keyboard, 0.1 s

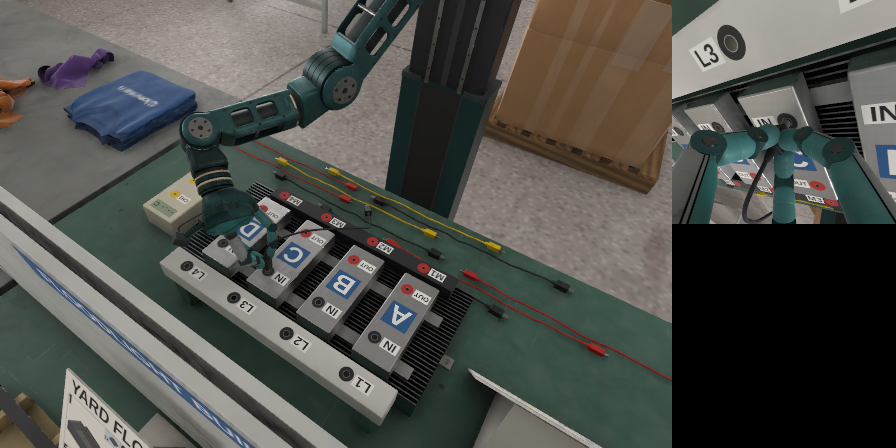R -127 628 482, 39 90 -17, -3 20 98, 5, tips 0 -13 150, 2 1 150, -15 9 152. Base. Camera 769, 2 74 67, 100 -3 0

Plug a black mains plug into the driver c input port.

> f2 x5
